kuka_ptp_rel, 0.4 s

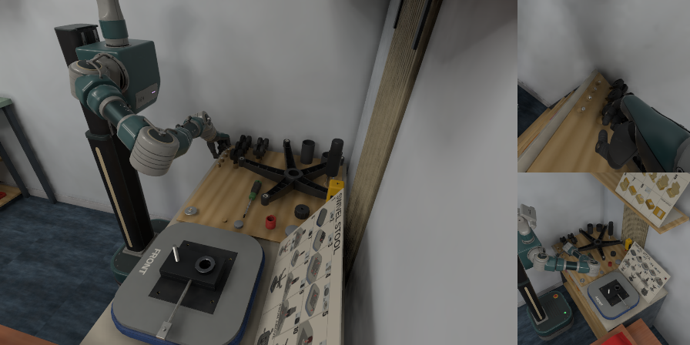R joints 73 31 -106 126 41 -46 16, 345 91 811, 22 -1 -97, 0 100 0, 1, tips 17 35 106, 19 59 108, 6 43 74, -10 40 67, -22 39 60. Torso joints 666. Base. Camera 741 -842 1429, -20 80 -57, 97 25 2

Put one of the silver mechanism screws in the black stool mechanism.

PTP_REL {A1 -7.73, A2 -8.08, A3 -1.03, A4 -5.22, A5 -10.01, A6 -3.38, A7 4.77}
GRIP(1.7)
SET_torso({t1 0.8})
